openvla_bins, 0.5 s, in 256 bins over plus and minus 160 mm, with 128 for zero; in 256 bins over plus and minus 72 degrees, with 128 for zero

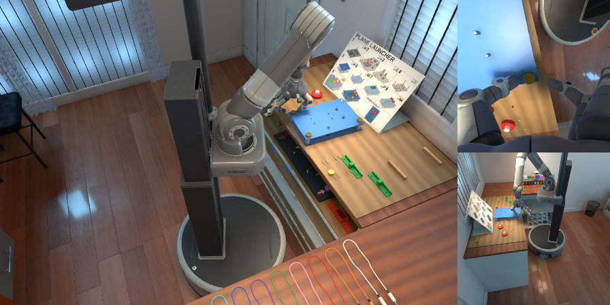R 294 -195 1576, 4 66 75, -100 7 -1, 52, tips 0 -40 164, 30 124 157, 0 36 163, -30 125 157. Base. Camera 1955, -5 -65 -76

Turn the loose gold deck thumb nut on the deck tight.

133 134 134 127 110 106 67 128 132 124 128 128 128 128 122 127 128 128 128 128 128 128
